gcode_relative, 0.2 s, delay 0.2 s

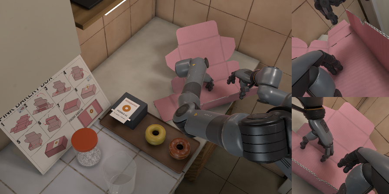R 438 -137 1004, 8 0 -100, 98 -17 7, 71, tips 16 3 125, 28 92 127, 6 89 127, -13 49 104. L 562 -55 908, 0 -1 -100, 1 100 -1, 75, tips 17 0 123, 28 -91 125, 6 -91 124, -13 -40 66. Base. Camera -93 639 1995, 54 -32 -78, -51 -86 1

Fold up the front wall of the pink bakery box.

T1 G91 G1 X0.0 Y0.0 Z0.0 A0.0 B0.0 C0.0 S96.0
T2 G91 G1 X0.0 Y0.0 Z0.0 A0.0 B0.0 C0.0 S72.2
